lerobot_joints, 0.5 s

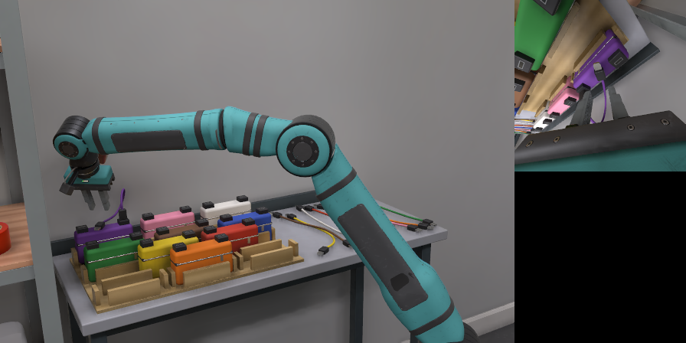R joints -32 29 65 -26 84 88, 870 390 160, 26 -34 -90, 81 59 1, 30. Base. Camera -441 1145 645, 67 -69 -27, -72 -69 -3
{"j1.pos": -31.9, "j2.pos": 29.1, "j3.pos": 64.5, "j4.pos": -25.7, "j5.pos": 84.0, "j6.pos": 88.2, "grip.pos": 27, "forward.pos": 0.0, "left.pos": 0.0, "turn_left.pos": 0.0}

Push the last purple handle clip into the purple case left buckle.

{"j1.pos": -31.5, "j2.pos": 30.8, "j3.pos": 61.8, "j4.pos": -23.8, "j5.pos": 86.9, "j6.pos": 89.0, "grip.pos": 27, "forward.pos": -0.1, "left.pos": -0.1, "turn_left.pos": 0.0}
